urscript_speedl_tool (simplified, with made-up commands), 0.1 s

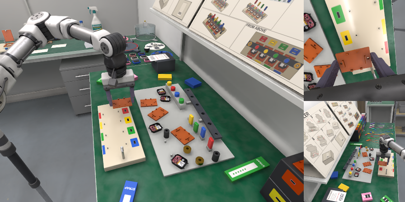R -125 423 575, 1 100 1, -97 1 -23, 73. Base. Camera 506, -1 59 80, 100 2 0

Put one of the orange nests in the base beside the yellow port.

speedl(in_tool([0.114, 0.119, 0.019, -0.03, 0.03, -0.16]), a=5)
rq_move(100)
set_base([0.000, 0.000, 0.00])
